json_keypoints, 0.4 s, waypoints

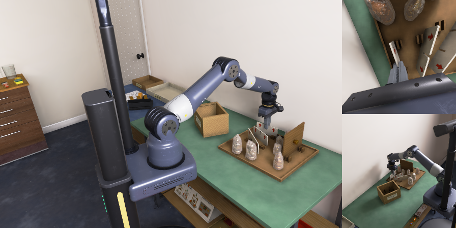R 687 86 57, 0 0 -100, -96 -27 0, 3. Base. Camera -238 -882 782, 33 84 -43, 91 -40 -9
{"arm": {"points": [686.9, 86.4, 176.8, 698.5, 89.1, 56.8, 676.3, 82.9, 56.7]}, "base": [0.0, 0.0, 0.000]}

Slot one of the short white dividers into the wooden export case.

{"arm": {"points": [671.9, 104.9, 285.8, 682.0, 109.5, 165.8, 663.8, 99.6, 165.7]}}
